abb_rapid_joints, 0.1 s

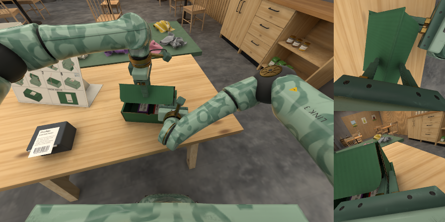R joints 93 7 -123 111 54 -128 173, 521 -32 118, 95 -7 -31, -8 -100 -3, 2. L joints 105 23 -94 90 124 -104 7, 530 82 188, 6 0 -100, -100 5 -6, 56. Torso joints 282. Base. Head 0 53. Camera 161 -1 529, 60 0 -80, 0 -100 0
T_ROB_R: MoveAbsJ [93.2,7.4,-123.3,111.4,53.8,-127.9,173.0], vmax, fine, tool0;
T_ROB_R: g_MoveTo 2.5;
T_ROB_L: MoveAbsJ [104.6,22.8,-94.1,89.8,124.3,-104.4,7.1], vmax, fine, tool0;
T_ROB_L: g_MoveTo 55.6;
Set_torso [282.1];
Set_base [0.0,0.0,0.0];
Set_head [0.0,53.4];

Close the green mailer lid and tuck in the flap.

T_ROB_R: MoveAbsJ [92.8,7.7,-123.7,111.1,52.8,-128.2,173.3], vmax, fine, tool0;
T_ROB_R: g_MoveTo 0.0;
T_ROB_L: MoveAbsJ [106.4,22.1,-94.2,88.0,130.2,-106.7,6.8], vmax, fine, tool0;
T_ROB_L: g_MoveTo 54.9;
Set_base [0.3,0.0,0.0];
Set_head [-0.2,53.3];
